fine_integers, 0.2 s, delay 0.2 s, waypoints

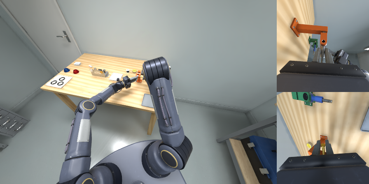R 661 -322 125, 49 -15 -86, -74 45 -50, 16. L 679 -234 120, 22 -97 1, 0 1 100, 15. Camera 48 -28 697, 61 -22 -76, -34 -94 0
66068,-32211,12478,-13667,23522,-5516,1633,67928,-23367,12023,15566,1737,1800,1508

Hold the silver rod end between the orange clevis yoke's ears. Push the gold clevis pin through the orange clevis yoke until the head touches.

66995,-30841,12678,-13632,23414,-5354,0,67826,-23392,11986,15568,1808,1812,46
